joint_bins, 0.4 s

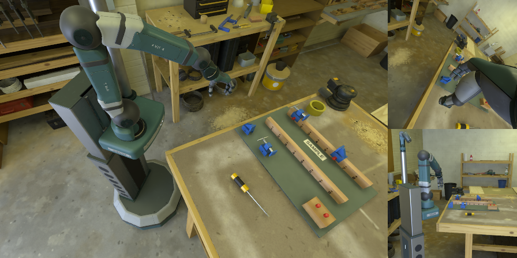R joints -38 -10 130 23 1, 379 268 308, 0 1 -100, 79 61 0, 60, tips 15 9 125, 21 84 126, 4 84 125. Torso joints 714. Base. Camera 460 -389 915, -16 56 -81, 94 33 5

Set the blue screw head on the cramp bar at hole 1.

128 127 129 128 128 160 128 128 128 128 128 128 128 128 128 128 202 128 128
